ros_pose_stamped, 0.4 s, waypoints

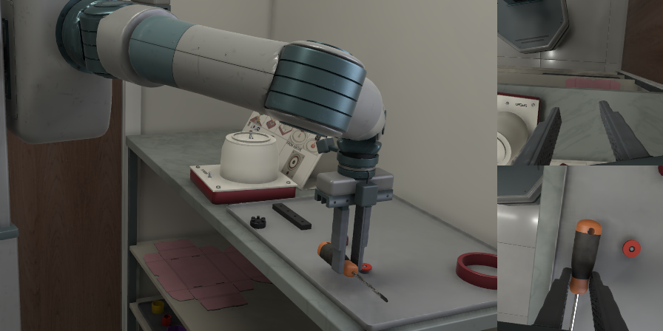R 393 -489 53, 0 0 -100, 98 -18 0, 27. L 439 324 298, 1 -1 -100, -1 100 -1, 56. Base. Camera -430 -1273 554, 58 76 -28, 81 -59 5
right_pose: {position: {x: 0.3931, y: -0.4889, z: 0.0532}, orientation: {x: 0.769, y: 0.639, z: 0.001, w: 0.002}}
right_gripper: {position: 0.0272}
left_pose: {position: {x: 0.4390, y: 0.3236, z: 0.2980}, orientation: {x: -0.004, y: 1.000, z: -0.004, w: 0.004}}
left_gripper: {position: 0.0555}
base: {forward: 0.0000, left: 0.0000, turn_left: 0.000}

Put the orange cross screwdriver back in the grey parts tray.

right_pose: {position: {x: 0.3926, y: -0.4897, z: 0.0383}, orientation: {x: 0.769, y: 0.639, z: 0.001, w: 0.003}}
right_gripper: {position: 0.0000}
left_pose: {position: {x: 0.4393, y: 0.3235, z: 0.2974}, orientation: {x: -0.004, y: 1.000, z: -0.004, w: 0.004}}
base: {forward: 0.0000, left: -0.0001, turn_left: 0.000}
